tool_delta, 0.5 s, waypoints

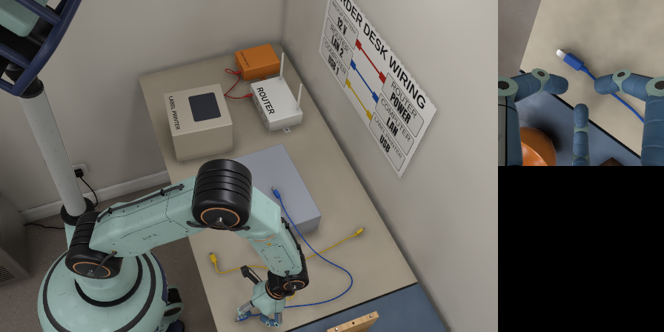R 27 1264 368, -32 94 -12, 88 34 32, 32, tips 0 -24 133, 21 12 133, -21 12 133. Base. Camera 1308, 1 83 56, 100 -1 0

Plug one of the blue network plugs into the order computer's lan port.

R500500500500500500486t500528493i501500500m500500500 B500500500
